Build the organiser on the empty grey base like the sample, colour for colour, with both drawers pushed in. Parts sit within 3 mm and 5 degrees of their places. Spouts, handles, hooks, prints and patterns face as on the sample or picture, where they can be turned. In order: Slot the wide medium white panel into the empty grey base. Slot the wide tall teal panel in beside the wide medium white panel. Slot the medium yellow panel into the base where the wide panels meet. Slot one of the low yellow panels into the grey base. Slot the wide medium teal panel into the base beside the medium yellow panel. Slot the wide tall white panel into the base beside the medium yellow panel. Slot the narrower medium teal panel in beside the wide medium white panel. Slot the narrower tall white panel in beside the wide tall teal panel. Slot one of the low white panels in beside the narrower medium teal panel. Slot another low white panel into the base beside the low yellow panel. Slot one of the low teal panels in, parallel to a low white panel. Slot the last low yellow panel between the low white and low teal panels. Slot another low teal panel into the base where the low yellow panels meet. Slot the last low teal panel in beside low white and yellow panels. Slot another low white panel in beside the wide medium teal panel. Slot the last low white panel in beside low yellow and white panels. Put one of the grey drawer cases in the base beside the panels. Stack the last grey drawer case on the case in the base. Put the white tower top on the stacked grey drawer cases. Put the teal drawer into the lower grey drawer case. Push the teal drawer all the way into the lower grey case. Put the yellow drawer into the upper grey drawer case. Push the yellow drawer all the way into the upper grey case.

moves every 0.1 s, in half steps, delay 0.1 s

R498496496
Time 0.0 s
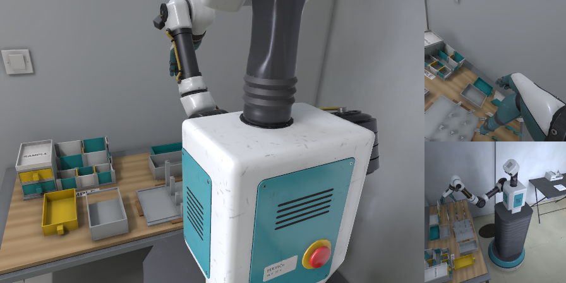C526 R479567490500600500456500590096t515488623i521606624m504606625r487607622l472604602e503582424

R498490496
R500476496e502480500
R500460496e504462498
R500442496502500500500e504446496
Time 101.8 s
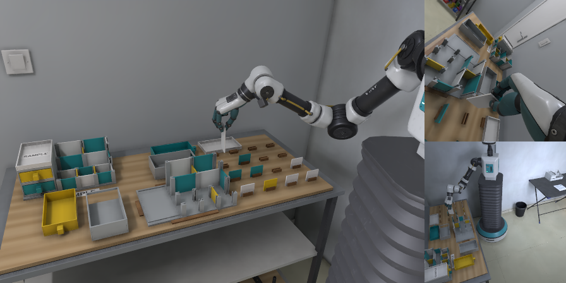C526 R515618511490596526403496477000t515540624i523554625m507555625r490543556l478542551e615604499

R487502457500476500500
R494508475500486500500
hold
R500500496
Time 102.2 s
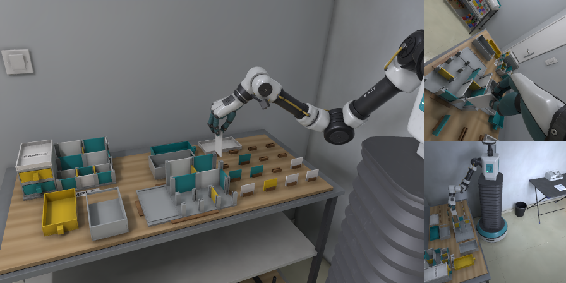C526 R511618502485596524408496461000t515540624i523554625m507555625r490543556l478542551e611605494

hold
hold
hold
R502504500502498504500
R502514502504496506500
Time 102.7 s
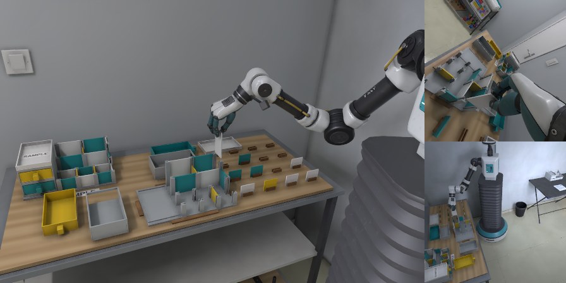C526 R511618502485596524408495461000t515540624i523554625m507555625r490543556l478542551e611606493

R504518502
R502516500
hold
hold
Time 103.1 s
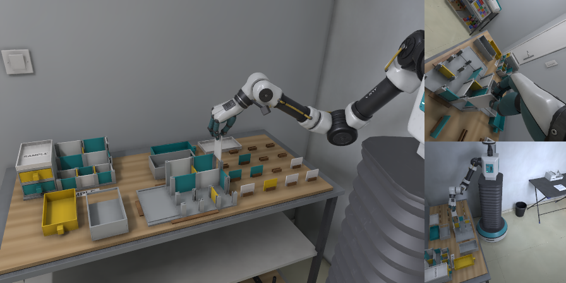C526 R511622503482595525409494459000t515540624i523554625m507555625r490543556l478542551e613606494

hold
R502516496
R502534498
R502550498
R500552498
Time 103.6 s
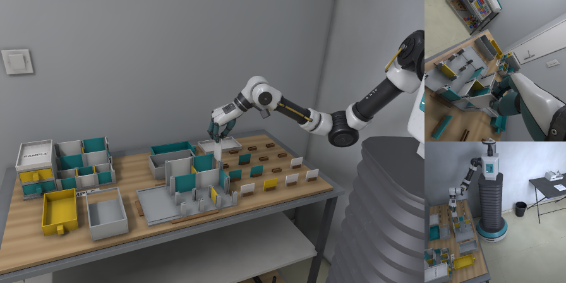C526 R511626503482595525409494459000t515540624i523554625m507555625r490543556l478542551e614607492

R502556496
R502556496
R502554498
R500552498
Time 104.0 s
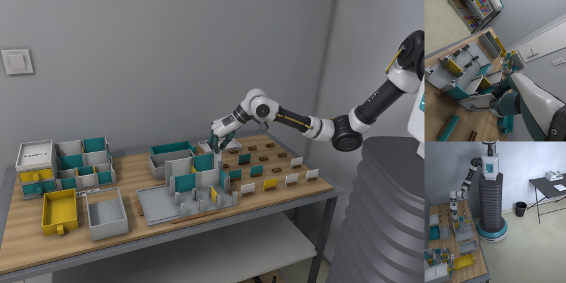C526 R511637503482595525409494459000t515540624i523554625m507555625r490543556l478542551e617610489

R500540498
R502528498
R502512498
Ri499494498m499492496
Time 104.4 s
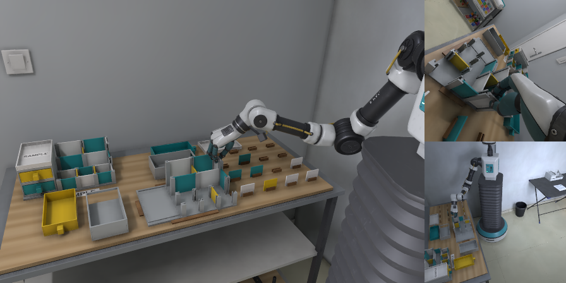C526 R511645503482595525409494459000t515540624i523554625m507555625r490543556l478542551e618611487

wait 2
Rt501507498i499497499m499496498
Rt499500500i499500500m500499500
Rt500498500i500502500m500502500
Rt500496500i500504500m500504500
Rt500492500i500508500m500508500r500499502l500499501
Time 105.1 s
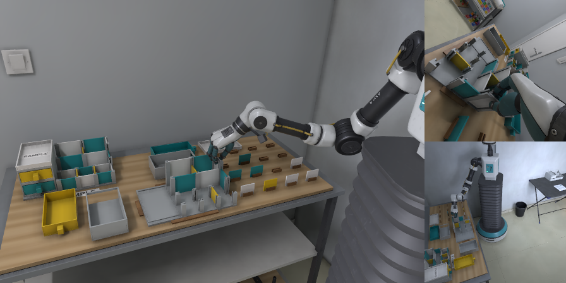C526 R511646503482595525409494459003t514538625i523556626m507556626r490543556l478542551e618611487

Ri500506500r500497503l501497503
Ri500503500m500504500r500498506l501498505
Rt501499500r500499504l500499503
Rl500500502
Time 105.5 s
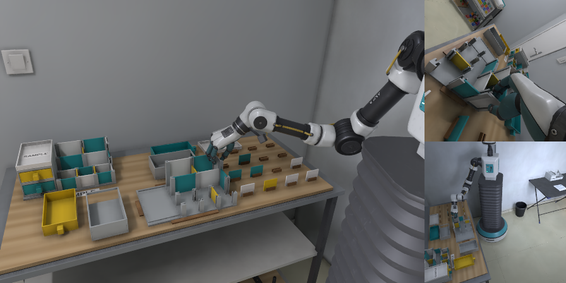C526 R511646503482595525409494459017t514531625i523562625m507563626r490540560l479539555e618611487

Rm499499500r500500502l500500502
R500484498
R500464498r500500502
R504450500500502502500r500500502l501500502
R514450503500508500500r500500502
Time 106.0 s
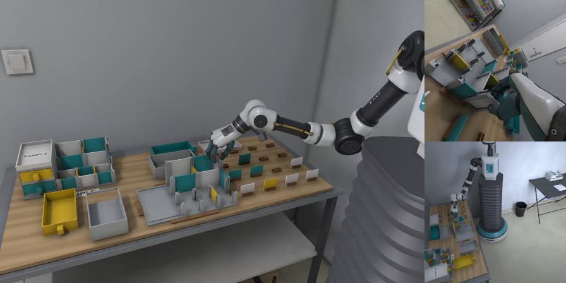C526 R511644503482595525409494459016t515531625i523562625m506562626r490540563l478539557e617611487

R529464508502518498500r500500502
R545476515502528498500l500500501
R561490521502534498500
R568498525502538498500
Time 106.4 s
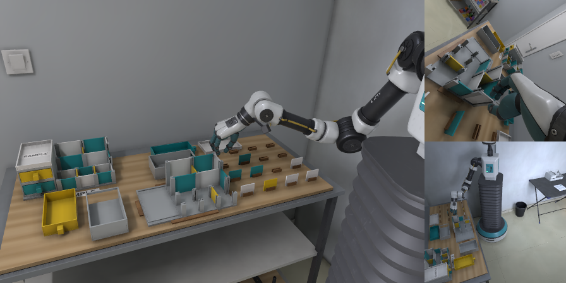C526 R516637505485595527405494469016t515531625i523562625m506562626r490540565l479539559e621611490

R572506525502540498500
R572510527502542496500
R572512527502542496500
R570512525502542496500
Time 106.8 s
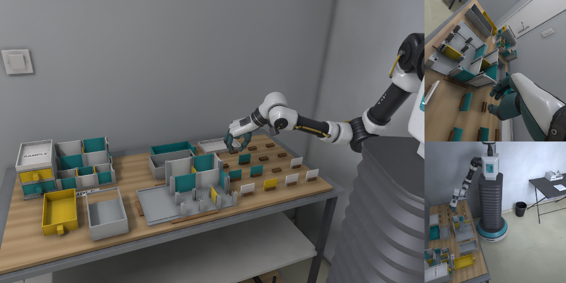C526 R530638510494595531400495495016t515531625i523562625m506562626r490540566l479539559e633611492

R572514525502540498500
R572514525502540498500
R572514527502540496500
R572514527500542496500
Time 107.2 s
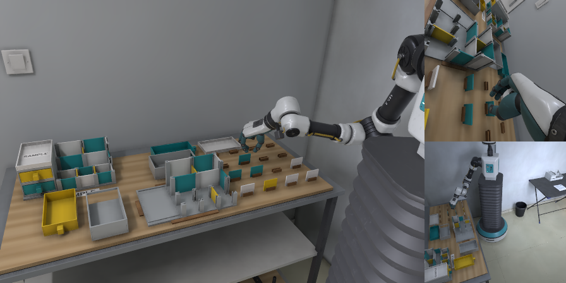C526 R544641516504595532402497522016t515531625i523562625m506562626r490540566l479539559e644610494

R572514527500542496500
R570516527502542496500
R572516527502542496500
R572516527502542496500
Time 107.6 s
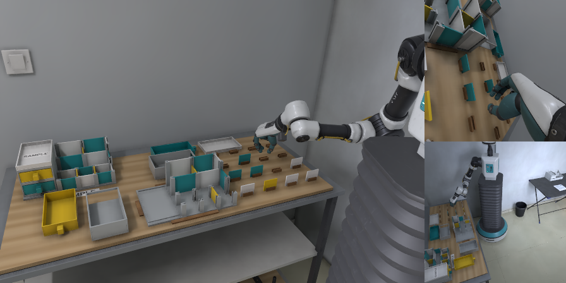C526 R558644521514594530412499548016t515531625i523562625m506562626r490540566l479539559e653607497

R574514528502542496500
R572516527502542496500
R572518527502540496500
R570518527502540496500
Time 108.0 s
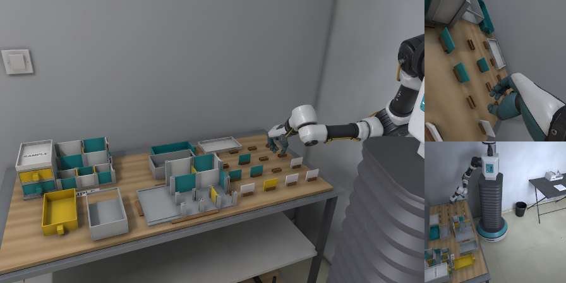C526 R573647527524594525429499570016t515531625i523562625m506562626r490540566l479539559e660603501

R570520527502540496500
R566522525502538496500
R557524522502532496500
R539524515500524498500
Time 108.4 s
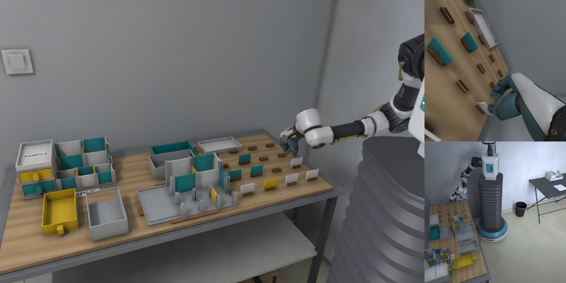C526 R587652532531593519450500586016t515531625i523562625m506562626r490540566l479539559e665598505

R521516508500516498500
hold
R498500498
hold
